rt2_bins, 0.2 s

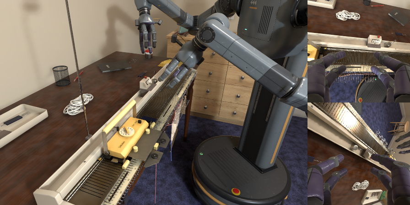R 500 -352 970, 11 53 -84, 14 83 55, 74, tips 22 -50 176, 22 44 176, -22 44 176, -22 -44 176. L 551 -9 942, 34 -50 -79, -70 -70 14, 77, tips 22 50 176, 22 -46 176, -22 -46 176, -22 46 176. Camera 952 724 1278, -36 -80 -48, -91 41 1

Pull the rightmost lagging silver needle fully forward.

0 127 143 118 97 103 178 116 128 128 128 128 128 128 128 128 128 128 128 128 127 102 109 145 129 127 105 128 128 128 128 128 128 128 128 128 128 128 128
